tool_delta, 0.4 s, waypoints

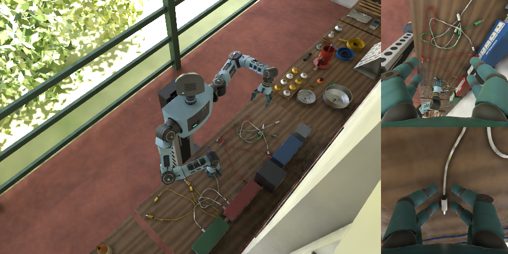R 79 1769 724, 3 100 -4, -85 0 -53, 22, tips 19 -19 131, 19 19 131, -19 19 131, -19 -19 131. L 404 1458 1106, -15 96 -22, 83 0 -55, 88, tips 19 52 131, 19 -52 131, -19 -52 131, -19 52 131. Base. Camera 2594, -4 85 53, 100 5 0

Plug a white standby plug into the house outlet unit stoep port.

R499499510500500499501i500500500m500500500r500500500 L500500500t500499500i500500500m500500500r500501499 B500500500
